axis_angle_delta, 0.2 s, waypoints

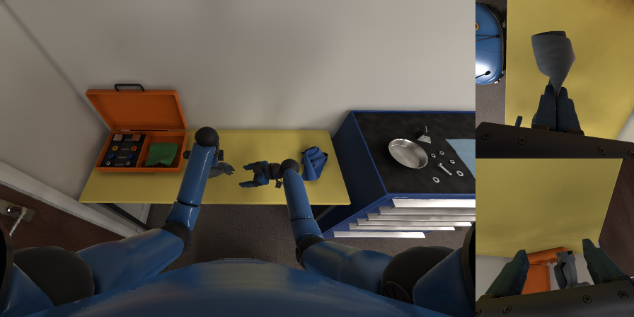R 520 -32 79, 17 76 -62, -98 22 0, 80. L 531 101 158, 12 0 -99, 99 0 12, 7. Base. Head 0 57. Camera 99 0 887, 54 0 -84, 0 -100 0

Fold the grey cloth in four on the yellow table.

right position: 0.0 0.0 0.0; rotation: -0.95 0.11 0.29 0.7
left position: 0.0 0.0 0.0; gripper: 0.0
